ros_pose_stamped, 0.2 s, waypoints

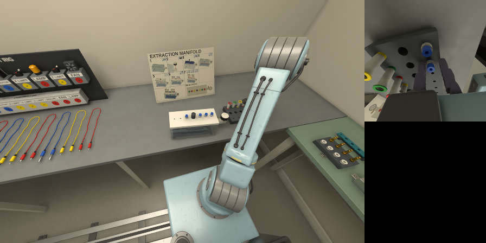R 396 -388 46, 0 0 -100, -100 6 0, 26. Base. Head -15 52. Camera 13 165 608, 60 -16 -79, -26 -97 0
pose: {position: {x: 0.3963, y: -0.3883, z: 0.0457}, orientation: {x: -0.686, y: 0.727, z: -0.001, w: 0.001}}
gripper: {position: 0.0260}
base: {forward: 0.0000, left: 0.0000, turn_left: 0.000}
head: {pan: -0.262, tilt: 0.906}

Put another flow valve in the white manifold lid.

pose: {position: {x: 0.3954, y: -0.3881, z: 0.0456}, orientation: {x: -0.686, y: 0.727, z: -0.001, w: 0.001}}
gripper: {position: 0.0140}
base: {forward: 0.0000, left: 0.0002, turn_left: 0.000}
